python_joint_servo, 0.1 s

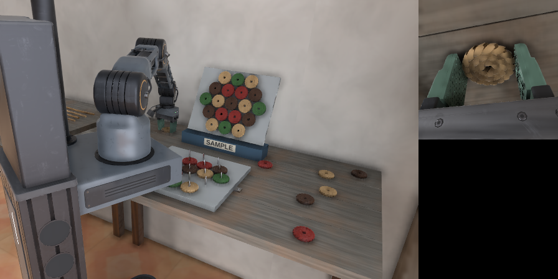R joints -46 71 57 0 51 23, 471 428 16, 0 0 -100, -39 92 0, 55. Torso joints 556. Base. Camera -283 -742 524, 61 70 -37, 77 -64 6
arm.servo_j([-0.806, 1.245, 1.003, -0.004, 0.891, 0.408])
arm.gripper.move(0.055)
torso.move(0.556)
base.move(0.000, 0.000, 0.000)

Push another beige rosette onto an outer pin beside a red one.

arm.servo_j([-0.806, 1.230, 1.012, -0.004, 0.895, 0.408])
arm.gripper.move(0.045)
